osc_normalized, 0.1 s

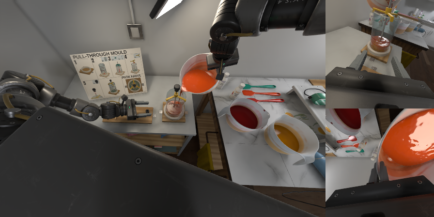R 628 -66 315, 46 -21 -86, -26 90 -36, 4. L 411 233 114, 56 -77 -31, -81 -58 0, 70. Base. Head 21 59. Camera 115 25 705, 48 19 -86, 36 -93 0

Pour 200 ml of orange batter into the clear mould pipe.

[0.000, 0.000, 0.000, 0.000, 0.000, 0.000, 1.00, 0.000, 0.000, 0.000, 0.000, 0.000, 0.000, -0.27, 0.000, 0.000, 0.000, 0.000, 0.000]
